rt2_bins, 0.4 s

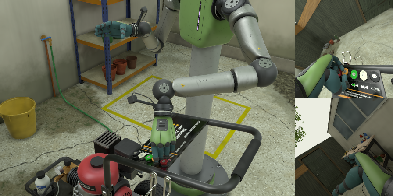R 510 -26 1132, 66 76 -1, 73 -63 25, 96, tips 15 -12 123, 21 106 124, 4 106 125, -13 107 122, -28 104 102. L 566 525 894, 2 10 -100, -51 -86 -9, 5, tips 17 -31 106, 18 -58 107, 7 -44 68, -10 -41 61, -22 -40 55. Camera 908 1115 1544, -39 -76 -53, -89 45 2

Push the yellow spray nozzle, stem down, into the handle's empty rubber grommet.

0 128 128 128 128 128 128 0 128 128 128 128 128 128 128 128 128 128 128 128 128 128 128 127 129 121 127 129 129 246 128 128 128 128 128 128 128 128 128 128 128 128 128 128 128
